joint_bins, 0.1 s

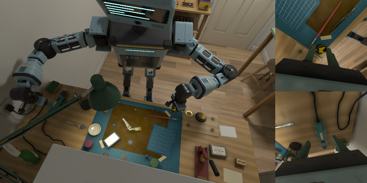R joints 103 74 -83 76 -89 99 13, 428 -575 883, -27 5 -96, -19 -98 0, 74. L joints 90 60 -75 128 -105 92 -6, 388 254 857, 0 0 -100, -96 -29 0, 37. Torso joints 409. Base. Camera 880 13 1760, -56 -1 -83, -6 100 3

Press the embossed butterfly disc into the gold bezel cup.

128 128 128 128 128 128 128 171 125 142 131 127 130 122 119 80 128 128 128 128
